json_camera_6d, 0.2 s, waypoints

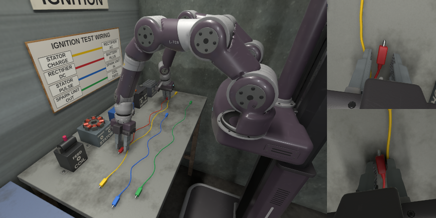R 25 -80 1109, 10 70 71, 92 22 -34, 19. L -177 162 716, -11 95 30, -92 -21 34, 31. Base. Camera 535, 1 -85 -53
{"right": {"position": [0.025, -0.080, 1.109], "rotation": [0.388, -0.682, 0.620, 0.916, 0.216, -0.337], "gripper": 0.019}, "left": {"position": [-0.177, 0.162, 0.716], "rotation": [-0.385, 0.242, -0.891, -0.917, -0.210, 0.339], "gripper": 0.031}, "base": [0.000, 0.000, 0.000]}

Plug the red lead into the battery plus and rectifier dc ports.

{"right": {"position": [0.024, -0.082, 1.108], "rotation": [0.385, -0.685, 0.619, 0.918, 0.214, -0.334], "gripper": 0.000}, "left": {"position": [-0.177, 0.158, 0.715], "rotation": [-0.395, 0.241, -0.886, -0.912, -0.216, 0.348], "gripper": 0.000}, "base": [0.001, -0.001, 0.001]}
